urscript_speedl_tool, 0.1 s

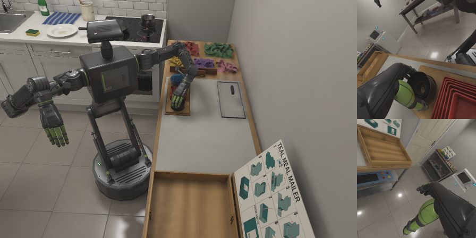R -463 831 760, 0 100 0, 53 0 -85, 96, tips 15 -12 123, 21 106 124, 4 106 125, -13 107 122, -28 104 102. L 46 1072 1287, 1 100 -2, 63 1 77, 85, tips 16 2 125, 21 -99 126, 4 -97 125, -13 -94 121, -28 -96 107. Base. Camera 1140, 3 69 72, 100 -5 0

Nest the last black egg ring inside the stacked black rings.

speedl(in_tool([0.000, 0.000, 0.000, 0.00, 0.00, 0.00]), a=5) # right
rq_move(0) # right
set_thumb([0.000, 0.000, 0.000]) # right
set_index([0.000, 0.000, 0.000]) # right
set_middle([0.000, 0.000, 0.000]) # right
set_ring([0.000, 0.000, 0.000]) # right
set_little([0.000, 0.000, 0.000]) # right
speedl(in_tool([0.004, -0.001, 0.031, 0.00, 0.00, 0.00]), a=5) # left
rq_move(68) # left
set_thumb([0.000, 0.000, 0.000]) # left
set_index([0.000, 0.000, 0.000]) # left
set_middle([0.000, 0.000, 0.000]) # left
set_ring([0.000, 0.000, 0.000]) # left
set_little([0.000, 0.000, 0.000]) # left
set_base([0.000, 0.000, 0.00])
